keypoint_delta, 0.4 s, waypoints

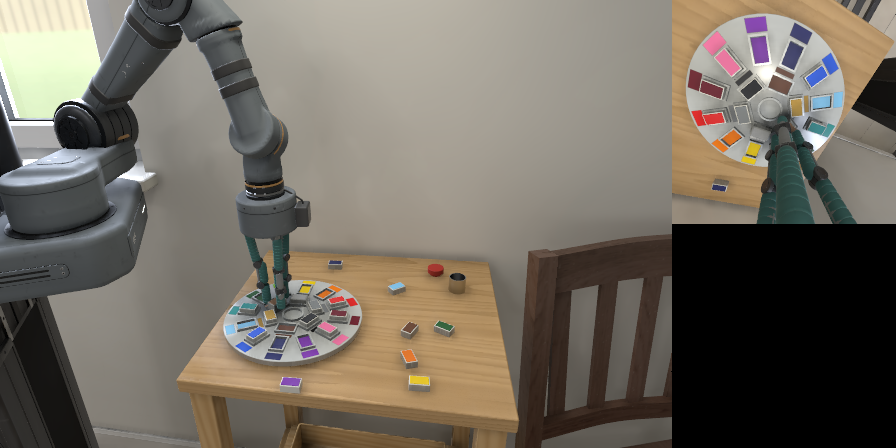R -127 462 728, 1 100 -1, -58 0 -81, 23. Base. Camera 500, -2 41 91, 100 4 0

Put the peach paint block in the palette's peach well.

R500505500509499513491499488 B500500500
